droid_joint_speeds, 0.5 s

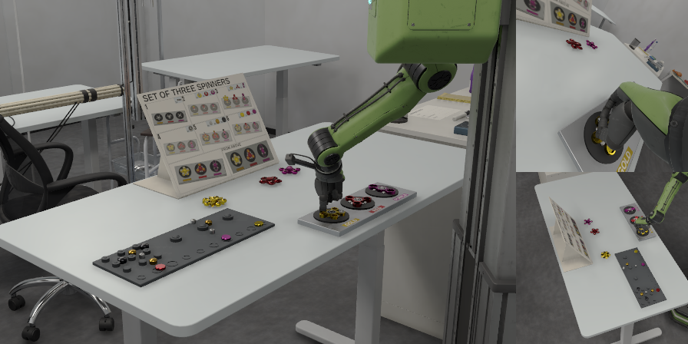R joints -32 38 83 -66 121, 150 -520 25, 0 -1 -100, -24 -97 1, 0, tips 17 40 105, 20 51 106, 7 43 74, -10 40 66. Torso joints 907. Camera 283 1114 668, 2 -95 -32, -100 -2 0

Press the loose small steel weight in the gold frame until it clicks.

[-0.02, 0.01, 0.06, -0.04, 0.02, 1.00, -0.001, -0.007, 0.001, -0.003, 0.009, 0.001, 0.000, 0.000, 0.000, 0.000, 0.000, 0.000, -0.001]
